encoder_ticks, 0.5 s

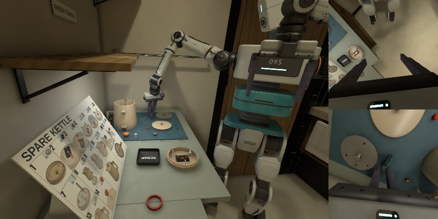R joints 26 117 -86 105 88 -38 123, 103 -658 830, -15 -20 -97, 81 -59 0, 19. L joints 110 3 -84 74 -72 102 -106, 439 -37 1137, 0 0 -100, 0 100 0, 128. Torso joints 394. Base. Camera 1043 -163 1261, -86 -36 -35, -40 91 5
2347,3383,1066,3248,3051,1619,3443,19,3304,2085,1090,2895,1230,3206,843,128,394,0,0,2048

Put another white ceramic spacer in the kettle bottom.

2351,3408,1077,3262,3069,1605,3425,0,3304,2086,1090,2896,1230,3206,844,128,394,0,0,2048
